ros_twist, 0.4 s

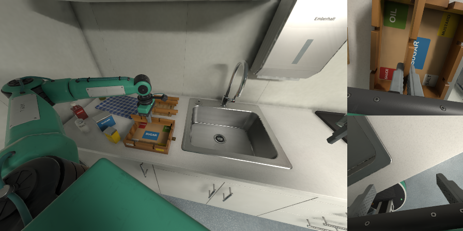R 611 -388 217, 0 0 -100, 0 -100 0, 110. L 460 376 111, 1 -1 -100, -95 -30 -1, 7. Base. Camera 127 41 557, 64 36 -68, 49 -87 0

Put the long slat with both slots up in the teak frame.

right_twist: {linear: {x: 0.000, y: 0.000, z: 0.000}, angular: {x: 0.00, y: 0.00, z: 0.00}}
right_gripper: {position: 0.110}
left_twist: {linear: {x: -0.134, y: -0.042, z: -0.036}, angular: {x: 0.00, y: 0.00, z: 0.00}}
left_gripper: {position: 0.000}
cmd_vel: {linear: {x: 0.000, y: 0.000}, angular: {z: 0.000}}
